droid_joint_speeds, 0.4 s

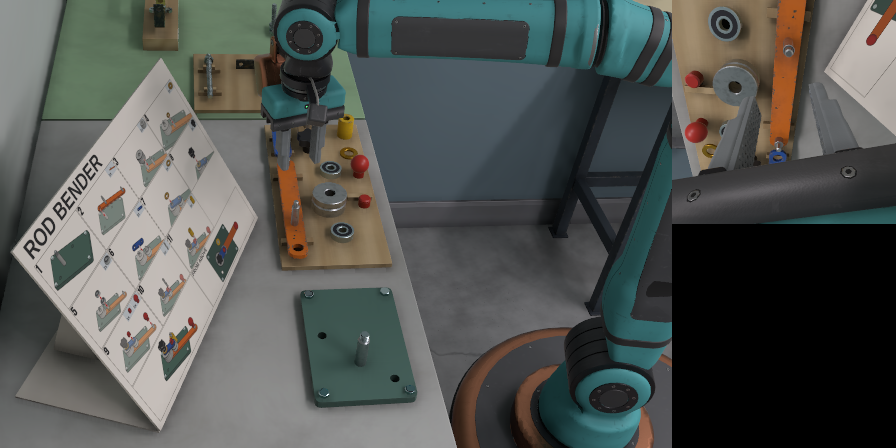R joints -1 -3 99 0 84 58, 631 7 139, 0 0 -100, 84 54 0, 41. Camera 517 1015 899, 4 -75 -66, -99 -12 9

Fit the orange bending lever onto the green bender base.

[0.01, 0.02, 0.11, 0.01, -0.12, 0.54, 0.63]
